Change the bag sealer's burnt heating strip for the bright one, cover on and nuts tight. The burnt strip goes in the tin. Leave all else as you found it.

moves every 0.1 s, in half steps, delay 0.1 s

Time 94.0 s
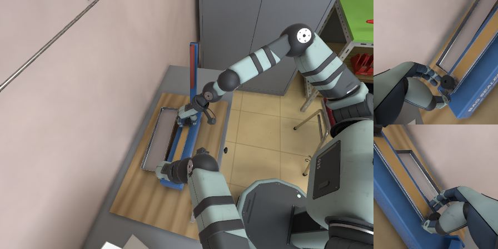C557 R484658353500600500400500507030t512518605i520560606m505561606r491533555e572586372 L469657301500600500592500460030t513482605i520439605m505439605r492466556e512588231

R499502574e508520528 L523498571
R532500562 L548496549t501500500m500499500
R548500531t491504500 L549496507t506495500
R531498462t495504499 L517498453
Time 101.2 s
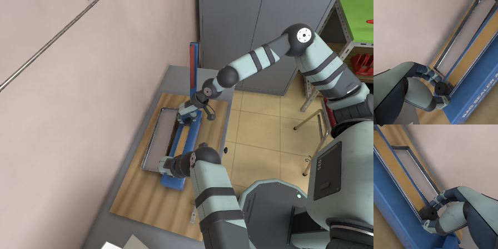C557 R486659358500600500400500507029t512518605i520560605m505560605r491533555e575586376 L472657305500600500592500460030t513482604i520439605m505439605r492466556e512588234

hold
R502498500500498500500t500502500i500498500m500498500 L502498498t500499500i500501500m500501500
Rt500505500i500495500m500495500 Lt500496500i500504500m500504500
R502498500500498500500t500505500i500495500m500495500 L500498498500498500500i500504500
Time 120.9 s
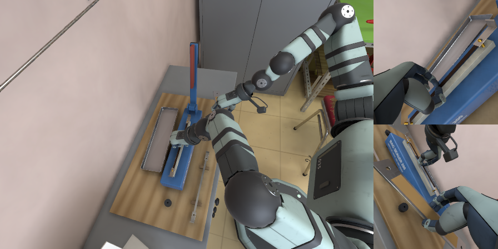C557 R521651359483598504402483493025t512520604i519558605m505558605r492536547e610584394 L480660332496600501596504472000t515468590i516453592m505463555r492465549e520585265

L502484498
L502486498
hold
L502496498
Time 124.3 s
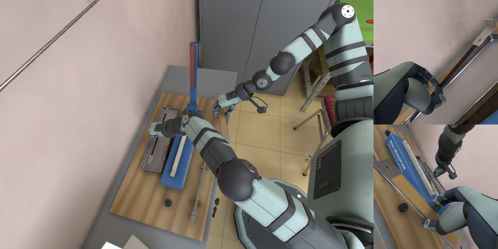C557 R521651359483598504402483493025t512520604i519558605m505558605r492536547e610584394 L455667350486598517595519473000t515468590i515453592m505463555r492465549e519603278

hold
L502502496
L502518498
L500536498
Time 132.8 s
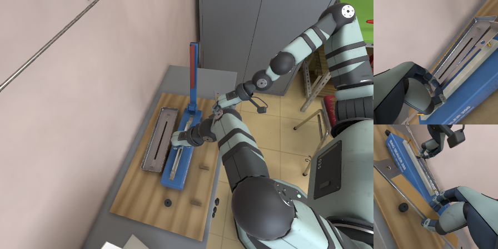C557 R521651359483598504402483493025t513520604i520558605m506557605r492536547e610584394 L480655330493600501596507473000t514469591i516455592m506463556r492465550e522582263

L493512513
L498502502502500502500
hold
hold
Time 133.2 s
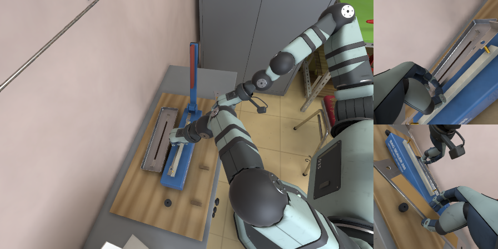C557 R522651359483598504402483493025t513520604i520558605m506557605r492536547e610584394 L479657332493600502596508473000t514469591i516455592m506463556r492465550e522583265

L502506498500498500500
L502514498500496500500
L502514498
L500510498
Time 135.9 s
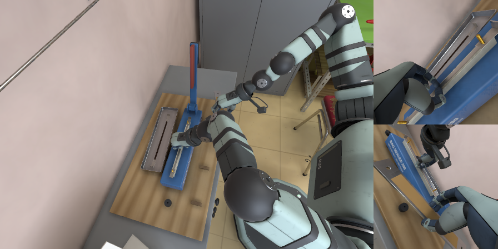C557 R521651359483598504402483493025t513520604i520558605m506557605r492536547e610584394 L479665332492600501597508476000t514469590i516454591m506463556r492465550e520588268

L499460492t500504500i499496500
L494456468500500502500t500503500i499496500m500500502r500501502
R500498494 L488464441502500504500t500501500m500500504r500501503
R492498476500502498500 L482476419505500510500m500500505r500501504
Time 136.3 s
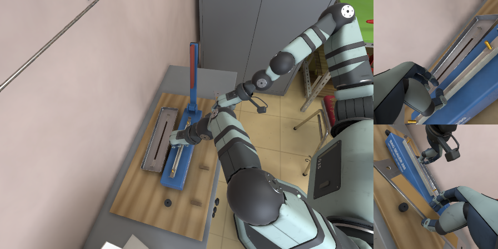C557 R522651359483598504402483493025t513520604i520558605m506557605r492536547e609584394 L478657328491600501597509476004t514473590i515450592m506463557r492466551e520582260

R485498455500506498500 L478486409507502514500m500500504r500500503
R477496435498510496500 L477492405507502516500r500500503
R470496422498512494500 L479496405507500516500m500500502e486500409
R466496416498514494500 L481498405507500516500e487510405
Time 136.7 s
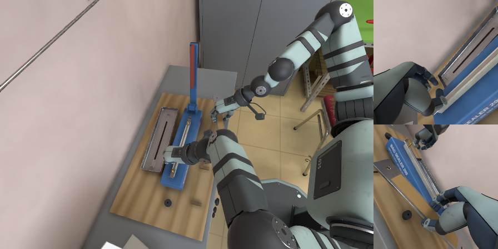C557 R517651349485599504401485499025t513520604i520558605m506557605r492536547e597576383 L473655309481598507595520476004t514472590i515449592m506463561r492466555e517579240

R460496415496514494500 L479502407505502516500
R445498426496516494500 L482504413505502516500
R428500445496518494500 L482506419505500514500
R414502474495516492500 L485508435
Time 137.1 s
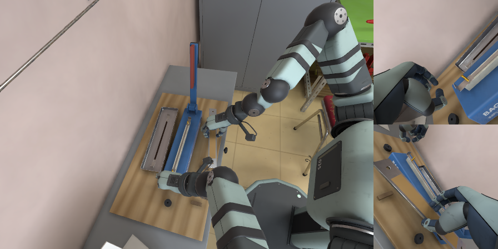C557 R506651332490600503401490511025t513520605i520558605m506557605r492536547e580572365 L468655289470595511592532476004t514472590i515449592m506463562r492466556e517583219

R410504496496514494500e437532456 L491508453502500502500
R415504510498514496500e443536462 L496502476
R425502511498512496500 L502500494
R441502510498510498500
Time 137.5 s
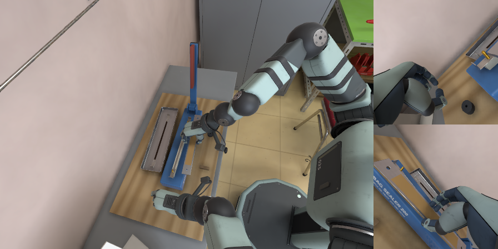C557 R487652331496600501403496522025t513520605i520558605m506557604r492536547e568579355 L465657281468594513591534477004t514472590i515449592m506463562r492466556e518586211

R458500507498506498500
R478498504
hold
R504498502500502502500
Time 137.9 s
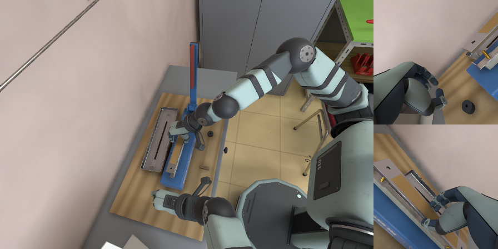C557 R479652332498600500403498526025t513520605i520558605m506557604r492536547e564582352 L465657281468594513591534477004t514472590i515449592m506463562r492466556e518586211

R504498502
hold
hold
hold
R504498502
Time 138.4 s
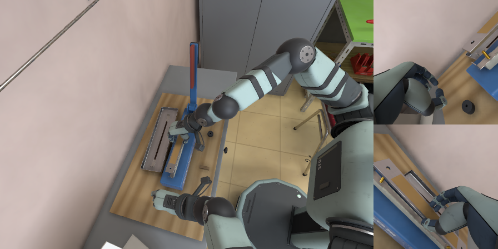C557 R479652332497600500404497527025t513520605i520558605m506557604r492536547e564582352 L466657281468594513591534477004t514472590i515449592m506463562r492466556e518586211

R504500504m499492498 L502496504
hold
L504498502
hold
hold
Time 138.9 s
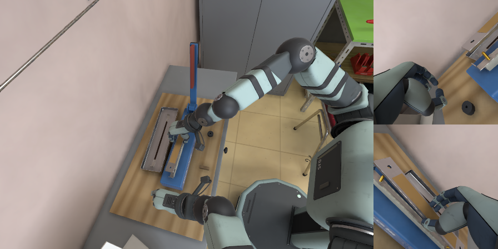C557 R479653332497600500404497527025t513520604i520558605m505558605r492536547e564582352 L466657281468594513591534477004t514472590i515449592m506463562r492466556e518586212

Lt500501502i500499502
Lt500507508i499491509m499499510
Lt500520514i501478514m498488530
Lt500531512i504468510m499465540
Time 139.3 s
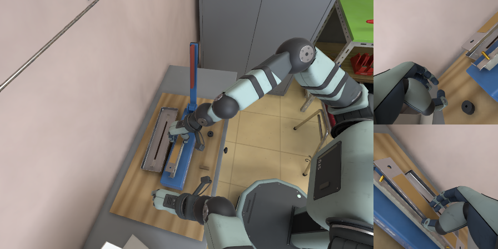C557 R479653332497600500404497527025t513520604i520558605m505558605r492536547e564582352 L466656281468594513591534477017t515480599i514439602m505463575r492466556e518586212

Lt500530505i504474503m500453530
Lt498519499i504487499m501462513
Lt498509498i503494499m501476502
Lm501489500
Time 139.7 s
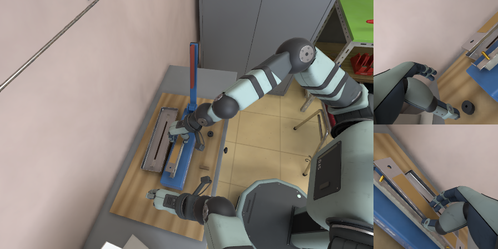C557 R479653332497600500404497527025t513520604i520558605m505558605r492536547e564582352 L466656281468594513591534477081t513509604i519413605m505416605r492466556e518586212

hold
Li500499500
hold
R504500502
R504506502502498500500t500519495m500491497
R504510500
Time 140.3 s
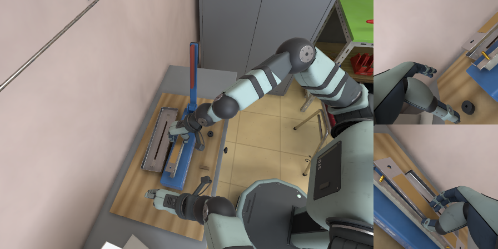C557 R479653332497600500404497526025t513520604i520558605m505558605r492536547e564582352 L466656281468594513591534477081t512510603i520411604m505410605r492466556e518586212

R504510500502498500500
R504510502502498500500
R504510502502498498500
R502508500
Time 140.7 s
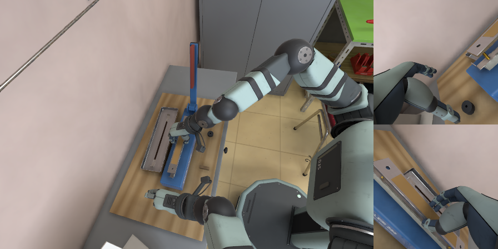C557 R479656332498600502403497525025t512520605i520558605m505558605r492536547e563583352 L466656281468594513591534477081t512510603i520411604m505410605r492466556e518586212

R502504500
R504502502
R504502502
R502502502
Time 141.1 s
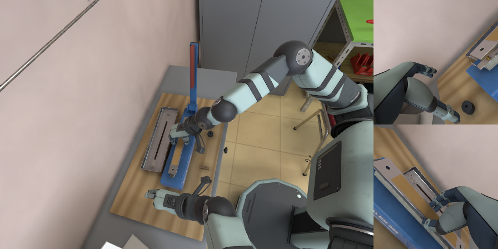C557 R479657332498600502403498525025t512521605i520558605m505558605r492536547e563583352 L466657281468594513591534477081t512510603i520411604m505410605r492466556e518586212

R502502502
Rt502519494
R504502500
R504504500
R502504500
R502498502
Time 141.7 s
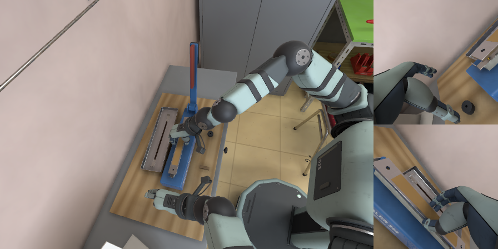C557 R479657332498600502403498525025t512521604i520558605m505558605r492536547e563584352 L466656281468594513591534477081t512510603i520411604m505410605r492466556e518586212

hold
hold
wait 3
R502496502
R502494502500502502500
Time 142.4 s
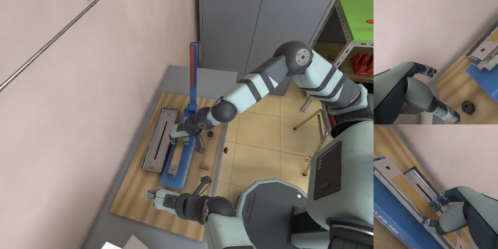C557 R479657332498600502403498525025t512521604i520558605m505558605r492536547e563584352 L466656281468594513591534477081t512510603i520411604m505410605r492466556e518586212

R502492502500504502500
R504494500500504500500
Rt503519494m500490496
R502496500
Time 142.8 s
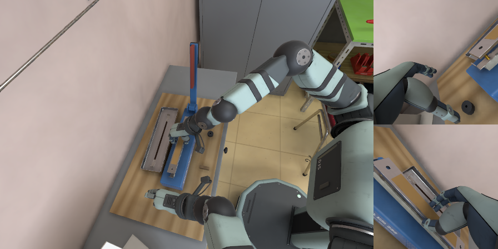C557 R479656332498600502404498527025t512521604i520558605m505558605r492536547e563583351 L466656281468594513591534477081t512510603i520411604m505410605r492466556e518586212

hold
hold
hold
R504500500498500502500
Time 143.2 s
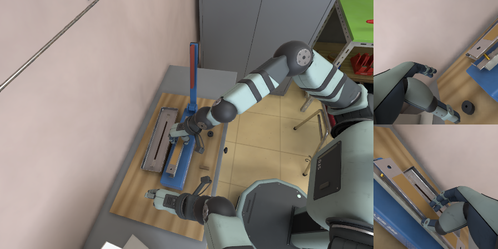C557 R479656332498600502404498527025t514520604i520558605m506558605r492536547e563583351 L466656281468594513591534477081t512510603i520411604m505410605r492466556e518586212

R504500500496498502500
R504502502
R504502502
R502502502
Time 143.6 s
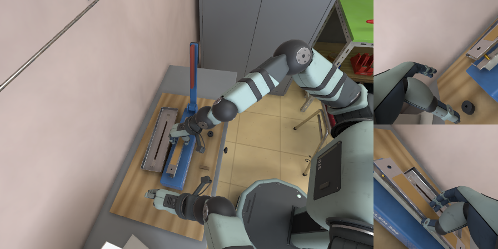C557 R479657332497600501403497526025t514520604i520558605m506558605r492536547e563583352 L466656281468594513591534477081t512510603i520411604m505410605r492466556e518586212

R502502502
R502502502
R502502502
R504502500
R504504500
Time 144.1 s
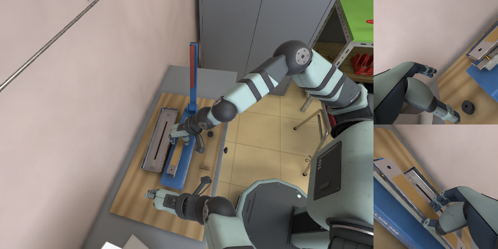C557 R479657332497600501404497526025t514520604i520558605m506557605r492536547e563584352 L466656281468594513591534477081t512510603i520411604m505410605r492466556e518586212

hold
R504498500
R504500500t500519495m499491497
hold
hold
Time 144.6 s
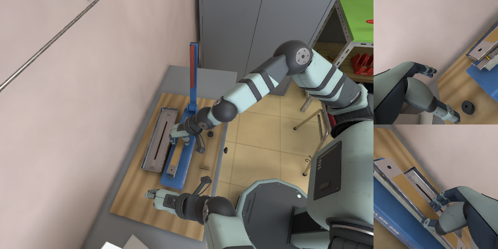C557 R479657332497600501404497526025t514520604i520558605m506557605r492536547e563584352 L466657281468594513591534477081t512510603i520411604m505410605r492466556e518586212

hold
hold
R504498500
R502498500500498500500
